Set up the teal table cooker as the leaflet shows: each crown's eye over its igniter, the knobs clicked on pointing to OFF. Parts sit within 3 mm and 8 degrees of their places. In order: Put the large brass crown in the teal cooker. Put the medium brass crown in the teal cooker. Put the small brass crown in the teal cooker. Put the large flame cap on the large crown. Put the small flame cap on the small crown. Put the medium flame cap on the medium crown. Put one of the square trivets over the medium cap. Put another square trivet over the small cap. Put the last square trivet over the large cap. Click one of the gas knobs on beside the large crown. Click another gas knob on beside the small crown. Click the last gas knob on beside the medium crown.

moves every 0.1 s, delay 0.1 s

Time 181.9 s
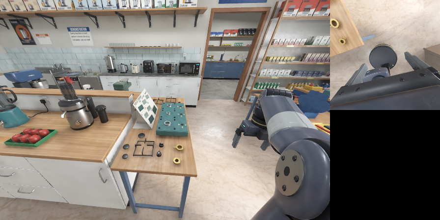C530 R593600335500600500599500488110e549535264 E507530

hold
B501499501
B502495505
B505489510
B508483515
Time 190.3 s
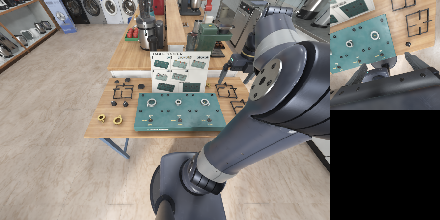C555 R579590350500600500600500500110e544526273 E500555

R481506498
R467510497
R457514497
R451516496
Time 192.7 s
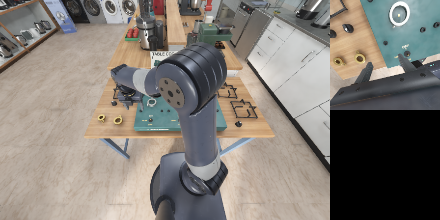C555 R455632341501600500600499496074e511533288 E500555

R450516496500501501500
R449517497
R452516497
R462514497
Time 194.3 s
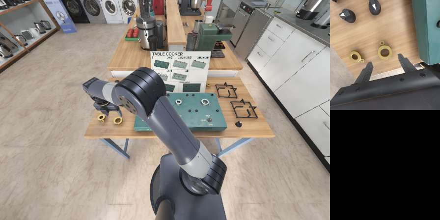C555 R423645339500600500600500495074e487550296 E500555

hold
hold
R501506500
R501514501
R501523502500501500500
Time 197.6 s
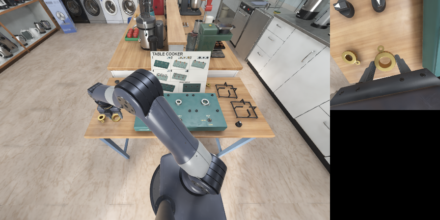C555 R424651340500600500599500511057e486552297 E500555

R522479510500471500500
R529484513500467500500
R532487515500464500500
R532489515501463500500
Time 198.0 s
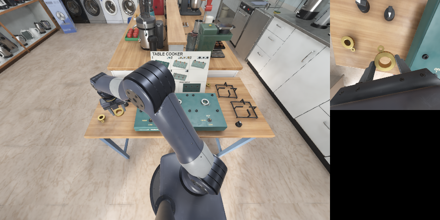C555 R432642344499600500585501553057e493546297 E500555

R532491515501462499500
R532492514501462499500
R531492514500463500500
R532492514500463500500
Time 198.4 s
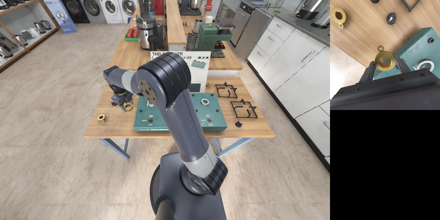C555 R446638351500600500543500590057e501541297 E500555

R532492515500462500500
R533492514501462499500
R535491516501462500500
R536492516500463500500
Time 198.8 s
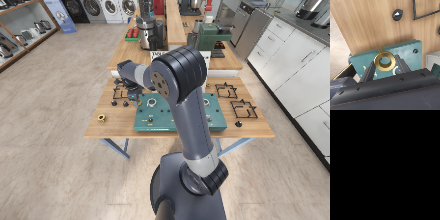C555 R460635357500600500487500599057e508539298 E500555

R536493516500466500500
R534495516501469499500
R524502511501478499500
R515508506500485500500
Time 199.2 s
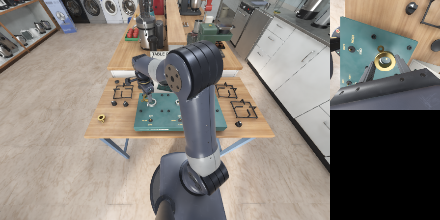C555 R475632364500600500440500580057e515537299 E500555

R507509502500492500500
R503507500
R501504499
R500502499
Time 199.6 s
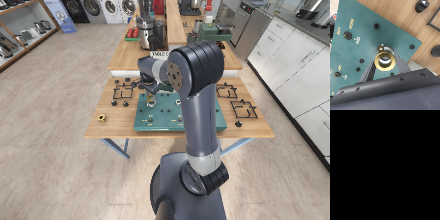C555 R479636366500600500429500570057e516537301 E500555

hold
hold
hold
R501504500
R501510501
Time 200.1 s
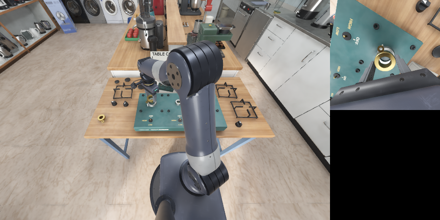C555 R478637366500600500429500570057e515538301 E500555

R501511501
R501509501
R501508500
R501508499
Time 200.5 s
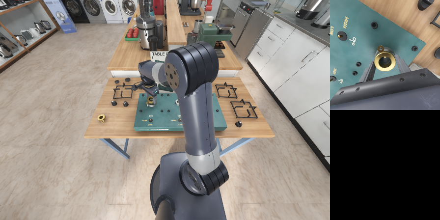C555 R478642367500600500429500570057e514539304 E500555

R501507499
R501506499
hold
hold
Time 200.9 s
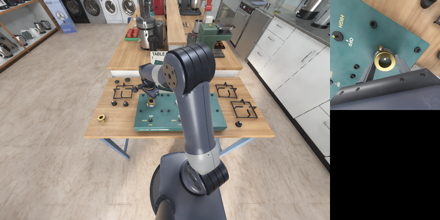C555 R478645367500600500429500570057e514540305 E500555

R501502499500500500510
hold
hold
hold
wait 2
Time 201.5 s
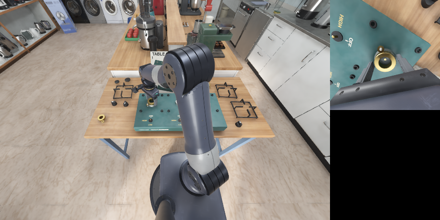C555 R478646367500600500429501570067e513540305 E500555

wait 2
R501491500
R500483499500501501500
R495482497500504501500
R486485496500508500500
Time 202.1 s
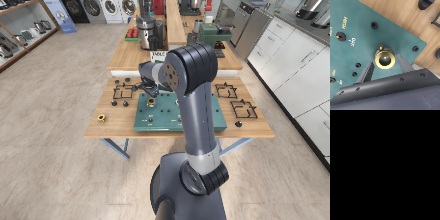C555 R478641367500600500430500571067e514539304 E500555

R473490492499514500500
R461495489499519501500
R453498487499524502500
R451498486499528502500
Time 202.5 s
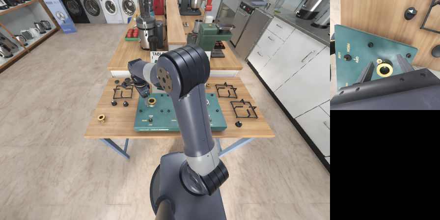C555 R464638363499600499449500586067e510540302 E500555

R451498486499530502500
R450498486500532502500
R449498486500534502500
R450498486500535503500
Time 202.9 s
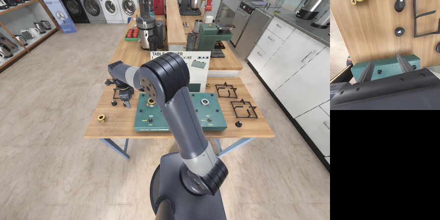C555 R442638357497600500493500600067e500544302 E500555

R450498486500535503500
R451498486500534503500
R450498487501533503500
R450498487501532502500
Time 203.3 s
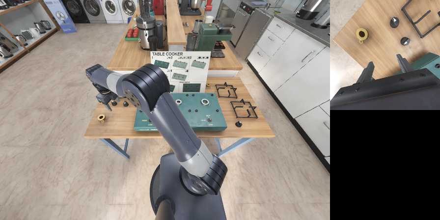C555 R420637352494600503544500590067e489551301 E500555

R452499487501529502500
R454501488501526502500
R463505490501521501500
R473510492501515501500
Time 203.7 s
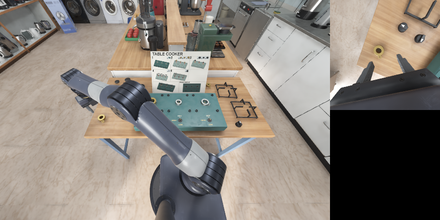C555 R399637346494600507577500564067e476562299 E500555

R486514496500510501500
R496516499500508501500
R500512500
R501506500
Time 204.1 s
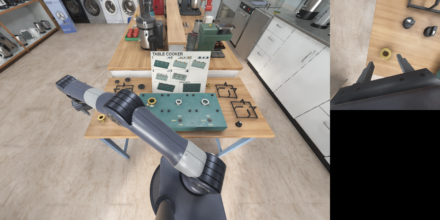C555 R393644345495599509586500552067e470571299 E500555

R502504500
hold
hold
hold
R501506500500501500497
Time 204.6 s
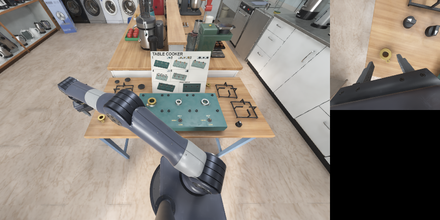C555 R393645345495599509586500552067e470571299 E500555

R501514500
R501524500501500500500
R501530501
R501528500
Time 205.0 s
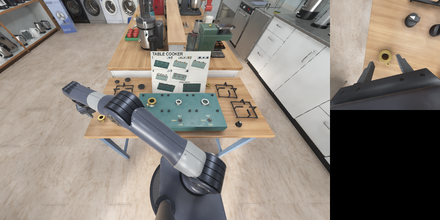C555 R393654345495599509586499551064e469573300 E500555

R501521500
R501516499
R500511500
R501505500
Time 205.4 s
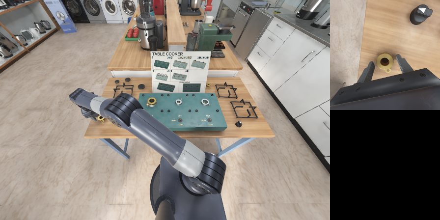C555 R393663346495599510586500551064e467577301 E500555

hold
hold
hold
R501499499500500501460
R501499499500500501460
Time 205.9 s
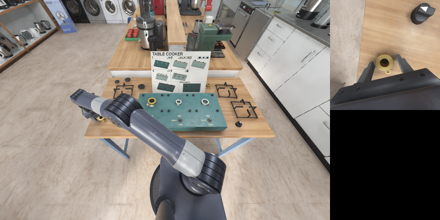C555 R393664346495599510586500551064e467577301 E500555

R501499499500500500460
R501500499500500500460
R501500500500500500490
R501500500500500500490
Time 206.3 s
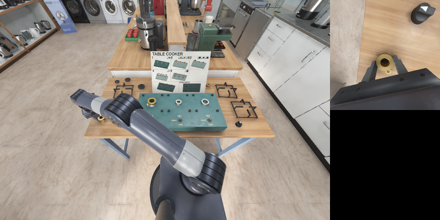C555 R393664346494599510586500551047e467577301 E500555

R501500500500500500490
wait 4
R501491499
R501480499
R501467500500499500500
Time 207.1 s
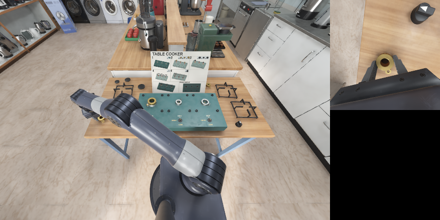C555 R394663346494599509586500551047e467576301 E500555

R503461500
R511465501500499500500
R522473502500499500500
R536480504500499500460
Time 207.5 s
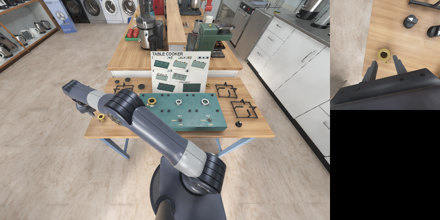C555 R395648346494599509585500552041e471570300 E500555

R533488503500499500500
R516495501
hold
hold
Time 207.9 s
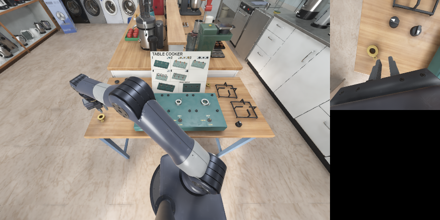C555 R406643347494599509584500554017e479559299 E500555

hold
R494499499500501500540
R485499498500502500540
R476500497500503500540
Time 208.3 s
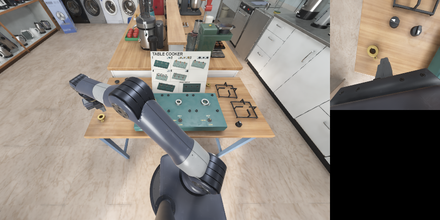C555 R405643347494599509585500553003e478560299 E500555

R472501496500504500540
R477503496500503500540
R486505498500502500534
R494504499
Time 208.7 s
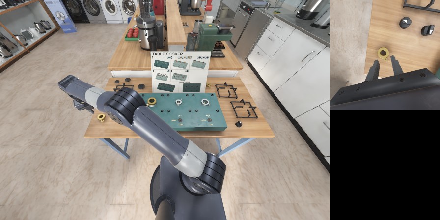C555 R394644346495599509587500549039e470570299 E500555

R499504500
R501502500
hold
R501499499
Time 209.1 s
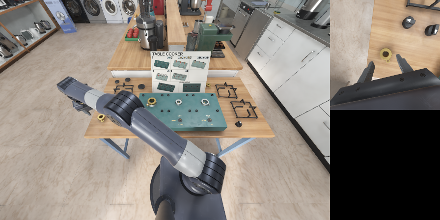C555 R393646346495599509588500548064e469573300 E500555

hold
hold
R501506500
R501514501
R501523502
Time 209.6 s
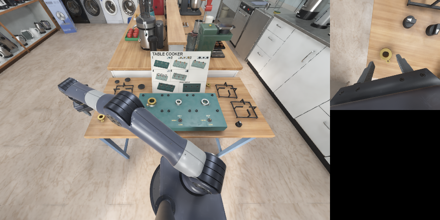C555 R393648346495599509588500548064e469573300 E500555

R501528502
R501527501
R501521500
R501515499
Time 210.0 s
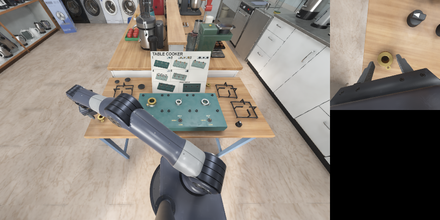C555 R393659347495599509588500548064e467577301 E500555

R501511499
R501505499
hold
hold
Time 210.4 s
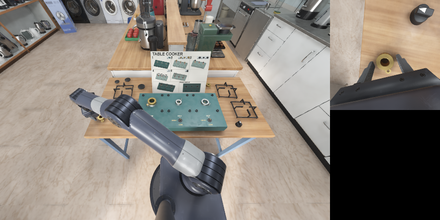C555 R393663347495599509588500548064e466579301 E500555

R501499500499501500460
R501499500499501500460
R501499500500500500460
R501499499501500500460
R501499499500500500490
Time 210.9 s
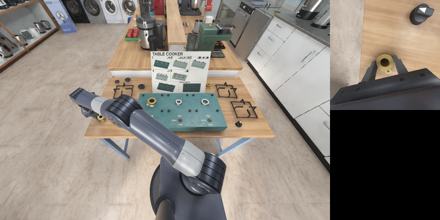C555 R393663347495600509588500547048e466579302 E500555

R501499499500500501490
R501499500500500501490
hold
hold
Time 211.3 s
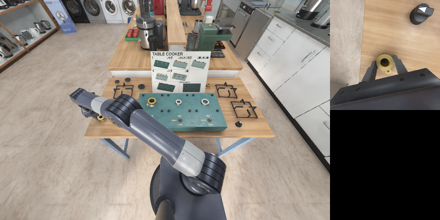C555 R393663347494599509588501547047e466579302 E500555

hold
hold
R501490499
R501480499
R501468499500499500500
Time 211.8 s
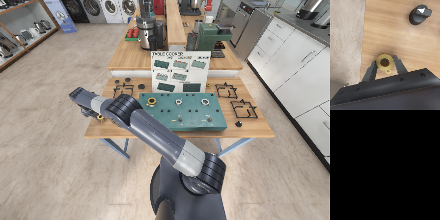C555 R393661347495599509588501547047e467578301 E500555

R503461500
R512464501500499500500
R522473502500499500500
R536479504500498500500
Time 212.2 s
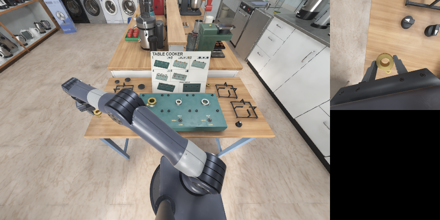C555 R396646347494599509587501549047e470571300 E500555

R547485505
R553489505500498500500
R556492505
R556493506500498499500
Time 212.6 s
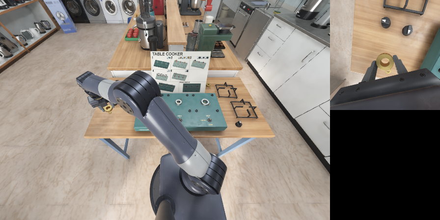C555 R416641349494599509586501551047e483555299 E500555

R554493506500497499500
R554493506
R555493506500498500500
R556494506500497500500
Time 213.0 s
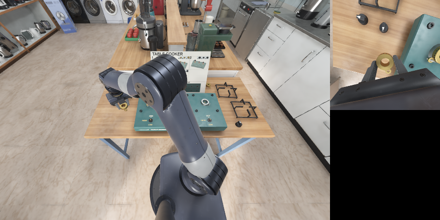C555 R440638352494599508584501554047e498543297 E500555

R555494506500497499500
R555493506500498499500
R555493506500498500500
R556493506500497500500
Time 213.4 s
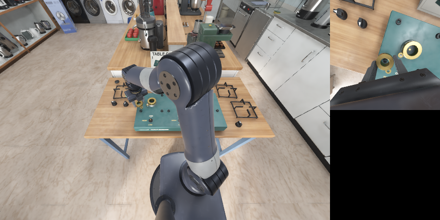C555 R464636355493599508582501558047e512535293 E500555

R555493506500497499500
R554494506500497499500
R554494506500497499500
R555493506500498500500
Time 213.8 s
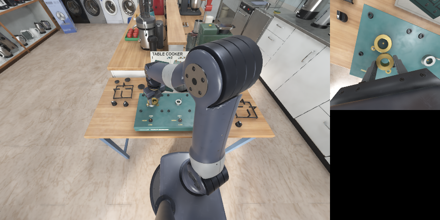C555 R488634358493599508579501562047e523531289 E500555

R554493506500498500500
R555493506500497499500
R554494506500497499500
R554494506501498499500
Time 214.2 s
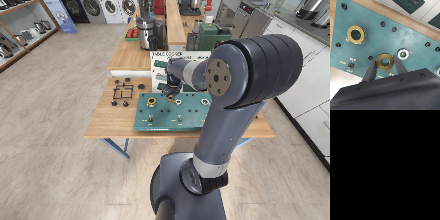C555 R511631360492599507576501565047e532529286 E500555

R555494506500498499500
R555493506500497499500
R556493507
R555493507500498500500
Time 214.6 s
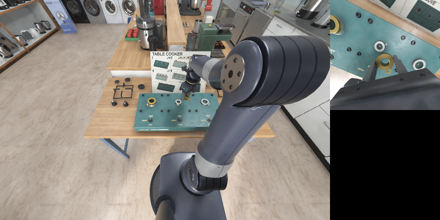C555 R535628363492599507574501568047e538528285 E500555

R555494507500498500500
R554496507500498499500
R552499506500498499500
R541505505
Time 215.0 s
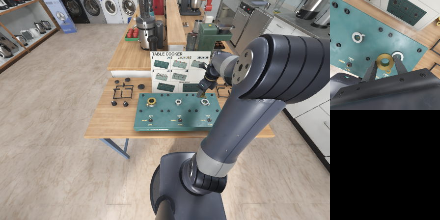C555 R558627366492599507572501570047e544529288 E500555

R527511504500499499500
R513518502
R504522501
R500517500
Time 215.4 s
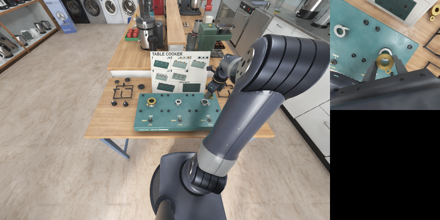C555 R568633367492600506571501571047e549531293 E500555

R500509499
R500504499
R500502500
hold
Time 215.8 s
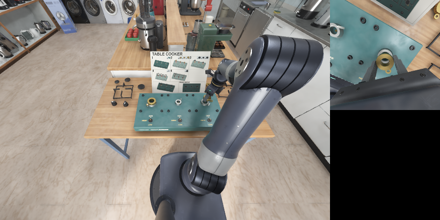C555 R568637367492600506571501571047e550533296 E500555

hold
R500499499
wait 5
R499500499
hold
hold
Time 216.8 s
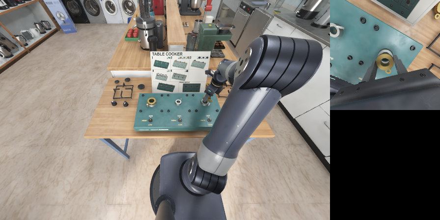C555 R568638367492600506571501571047e550533296 E500555

hold
R500504500
R500509500500499500500
R500511500
R500509499
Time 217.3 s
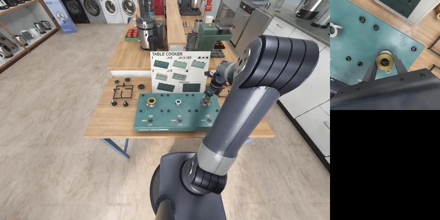C555 R568640367492600506570501571047e550533297 E500555

R500508499
R500507499
R501507499
R501506500
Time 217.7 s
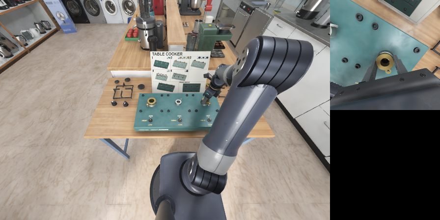C555 R568644367492600506570501571047e551534299 E500555

R500504500
hold
hold
R500502499500500500510
hold
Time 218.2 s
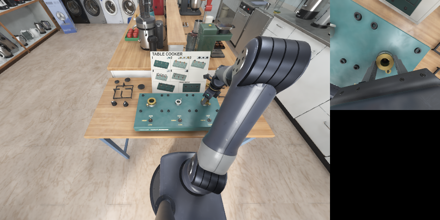C555 R568645367492600506570501571047e551535300 E500555

hold
hold
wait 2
R500490500
R500479499500502500500
